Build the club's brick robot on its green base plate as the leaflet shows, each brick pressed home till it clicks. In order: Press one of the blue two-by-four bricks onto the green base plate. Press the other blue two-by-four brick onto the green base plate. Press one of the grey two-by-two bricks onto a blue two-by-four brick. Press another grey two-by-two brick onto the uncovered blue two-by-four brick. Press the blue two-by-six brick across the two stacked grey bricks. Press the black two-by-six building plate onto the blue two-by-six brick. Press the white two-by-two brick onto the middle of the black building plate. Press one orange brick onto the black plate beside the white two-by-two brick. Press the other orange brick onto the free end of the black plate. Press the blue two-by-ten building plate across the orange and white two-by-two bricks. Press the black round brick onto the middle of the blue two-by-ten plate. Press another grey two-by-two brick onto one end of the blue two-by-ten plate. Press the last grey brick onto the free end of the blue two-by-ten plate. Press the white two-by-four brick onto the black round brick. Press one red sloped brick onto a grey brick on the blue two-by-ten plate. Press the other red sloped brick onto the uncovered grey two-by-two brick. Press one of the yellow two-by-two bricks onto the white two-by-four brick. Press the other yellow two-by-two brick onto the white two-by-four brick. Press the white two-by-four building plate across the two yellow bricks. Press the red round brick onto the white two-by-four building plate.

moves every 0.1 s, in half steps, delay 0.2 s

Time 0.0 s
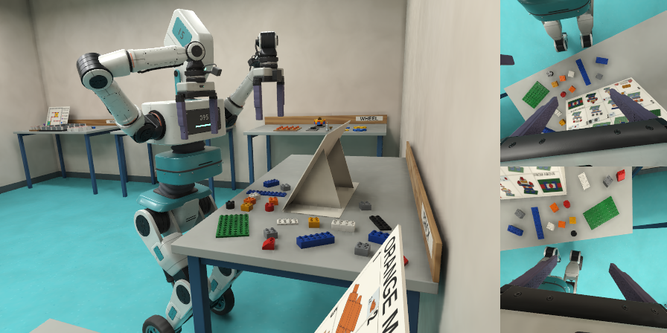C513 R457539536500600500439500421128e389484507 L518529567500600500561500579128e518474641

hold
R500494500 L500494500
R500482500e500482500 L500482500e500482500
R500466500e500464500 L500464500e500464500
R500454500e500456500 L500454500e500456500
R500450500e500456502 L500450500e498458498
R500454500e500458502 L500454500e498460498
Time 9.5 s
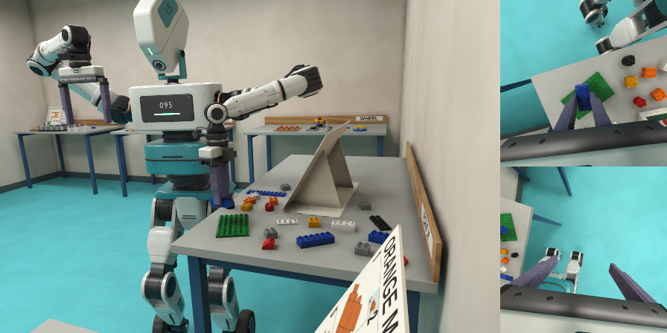C513 R369523529500600500402500521128e313469578 L475585499500600500550500587030e544498521

hold
L509512507500484500500
L518524516500466500500
L524530519500448500500e526534519
L524530519500438500500
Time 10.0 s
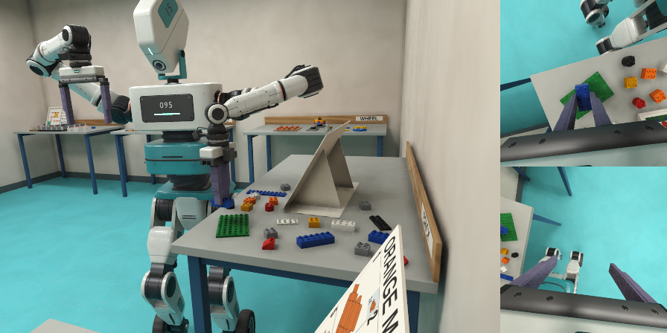C513 R369523529500600500402500521128e313469577 L476587500500600500542500591030e546500522

L524530517500446500500
L520528516500464500500
L511526511500482500500
L505522505
L502514500e502514500
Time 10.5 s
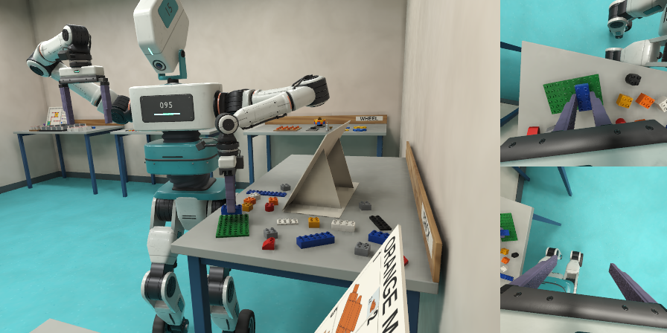C513 R369523529500600500402500521128e313469578 L482595505500600500499500600030e551507527

L500508498e502514500
hold
hold
hold
hold
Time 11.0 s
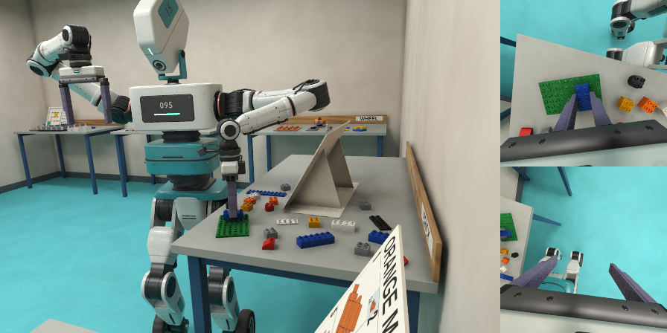C513 R369523529500600500402500521128e313469578 L482598505500600500498500600030e551509527

hold
L498506500
L498510500
L498508498
hold
L498502500
L498502502
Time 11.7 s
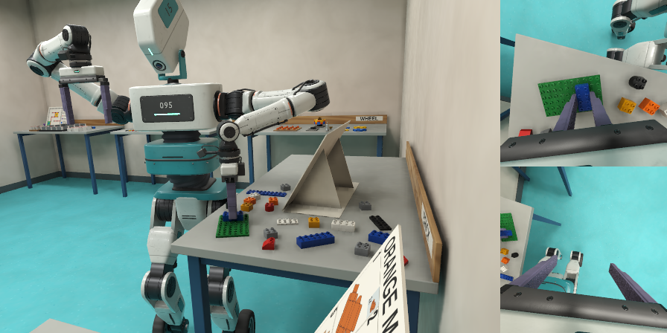C513 R369523529500600500402500521128e313469578 L482599504500600500499500600030e550509526

L502502502
L504504502
L502516500
L500528500
L500528500
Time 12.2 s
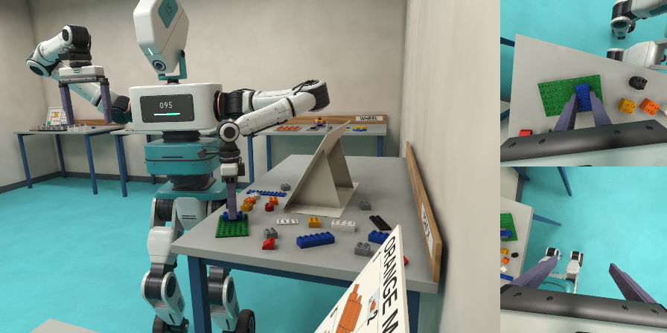C513 R369523529500600500402500521128e313469577 L482599505500600500499500600030e551510526

hold
L502524500
hold
L502522500
L500512500
L500502500500500502518
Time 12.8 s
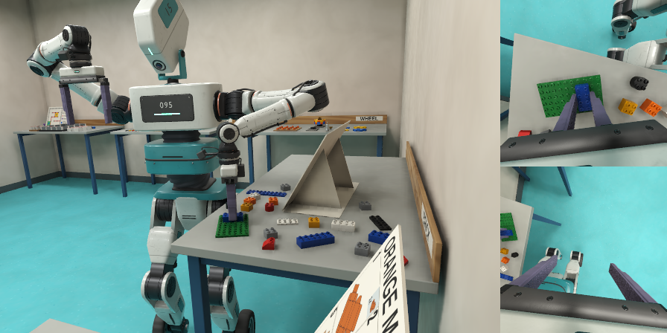C513 R369523530500600500402500521128e313469577 L482600505500600500499500600030e550510525

L500500500
hold
L500500500
hold
hold
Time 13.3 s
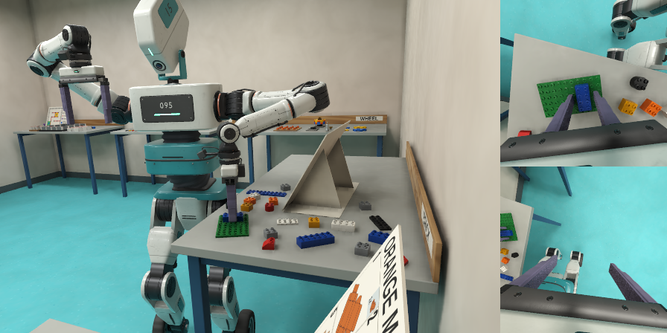C513 R369523529500600500402500521128e313469578 L482600505500600500499500600048e551510526

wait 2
L506474497
L517450492502496500500
L548450476500480498500
L580464462500462498500
L597480456500444500500
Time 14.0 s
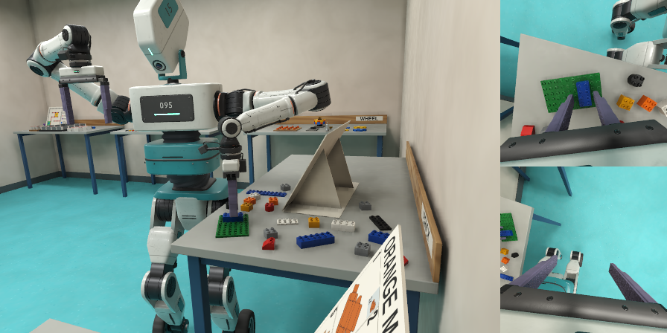C513 R369523529500600500402500521128e313469578 L487592502500600500492500600048e555510532

L597492456500434500500
L590498459500428498500
L582502462500428498500
L578504462500428498500
L576502465500428498500
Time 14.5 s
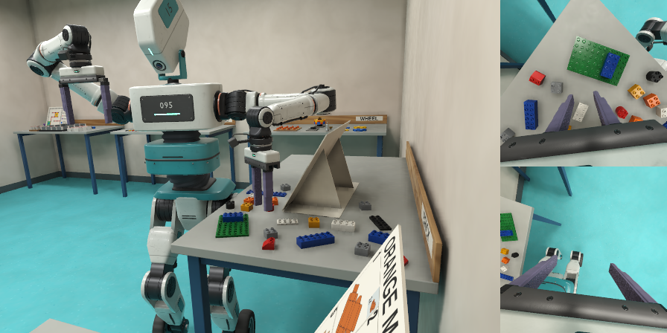C513 R369523529500600500402500521128e313469578 L512589491500600500436500577048e562515547

L573502467500428498500
L570502465500428498500
L570502465500428498500
L573502467498428498500
L574502465498430498500
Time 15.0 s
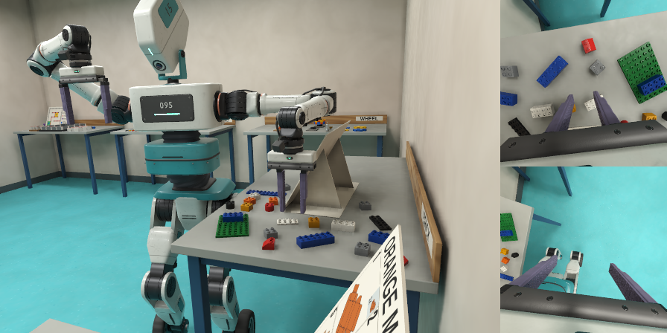C513 R369523529500600500402500521128e313469578 L531590482500600501403500524048e563516550

L576500463500430500500
L580502462500428500500
L586502460500428498500e491488477
Re498498500 L594502457500432498500e486482465
L599504454500438498500e478482452
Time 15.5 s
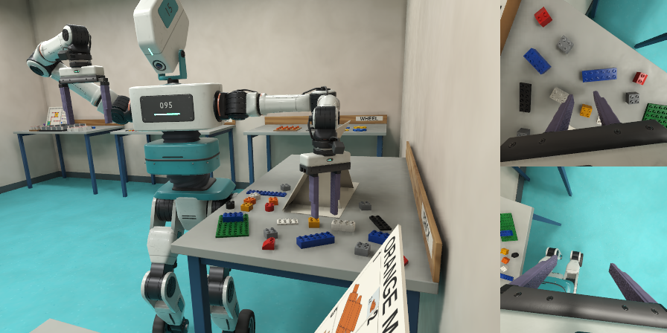C513 R369523529500600500402500521128e313468577 L552590473499600501410500456048e562515546

L599504452498458498500e473488441
L594508457498480498500e464492434
L571516467498492496500e467502440
L546520476e472514455
L523520487500502498500
